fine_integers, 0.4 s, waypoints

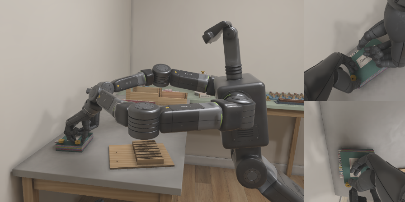R 720 73 67, 54 78 -32, -18 -27 -95, 13, tips 15 33 124, 23 61 125, 6 61 125, -10 40 66, -21 39 60. L 676 140 47, 0 0 -100, -100 1 0, 25, tips 15 -27 124, 24 -67 126, 6 -67 125, -10 -40 66, -22 -39 59. Base. Camera 212 1142 477, 15 -96 -23, -99 -17 4
72038,7259,6734,-18331,5721,-4116,1310,1519,3269,12446,2336,6098,12496,638,6060,12519,-994,4024,6593,-2135,3934,5971,67620,14036,4682,-22134,22260,-18,2504,1499,-2664,12426,2373,-6659,12557,638,-6676,12494,-999,-4035,6575,-2162,-3932,5947,0,0,0

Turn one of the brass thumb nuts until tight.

71976,7192,5325,-18217,5653,-4120,2023,1520,3219,12441,2336,6117,12502,714,7556,12719,-1021,4026,6549,-2140,3878,5943,68225,16504,4474,-22149,22265,-15,2508,1513,-2651,12427,2373,-6680,12561,635,-6692,12494,-1006,-4063,6588,-2128,-3944,5969,18,11,5
